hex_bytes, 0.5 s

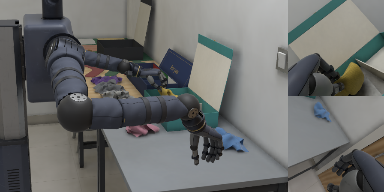R 188 593 1225, 0 100 0, 71 0 71, 26, tips 15 26 124, 21 68 125, 4 67 125, -12 68 122, -28 69 109. L 110 642 2123, 57 82 0, -82 57 0, 1, tips 18 -36 125, 20 -53 126, 4 -51 126, -13 -47 122, -27 -49 110. Base. Camera 1556, 1 31 95, 100 -2 0

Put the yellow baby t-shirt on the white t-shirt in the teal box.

800800800800800800B8C80080080080080080080080080080080080080080080081E8EE8677747D57D1FFF800800800800800800800800800800800800800800800800800800
